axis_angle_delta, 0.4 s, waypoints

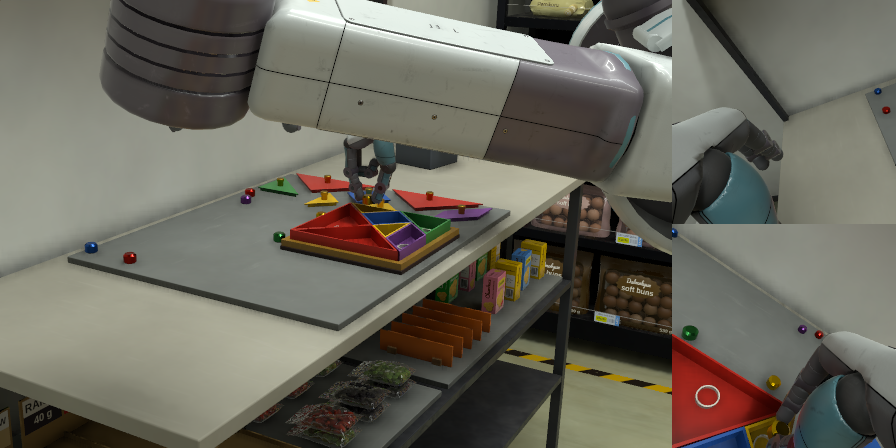R 498 -639 80, 1 0 -100, 93 -36 0, 5, tips 22 39 153, 24 75 155, 9 54 91. L 596 -63 326, 0 0 -100, -100 0 0, 119, tips 22 14 152, 30 -130 154, 6 -130 154. Camera 280 1070 549, 15 -94 -30, -99 -17 2

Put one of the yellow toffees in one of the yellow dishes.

right position: -0.5 -0.2 -0.3; rotation: -0.07 1.00 0.06 0.5; gripper: 0.3; thumb: 0.0 0.1 0.0; index: 0.0 -0.2 -0.1; middle: 0.0 0.0 0.1
left position: 0.1 0.0 0.0
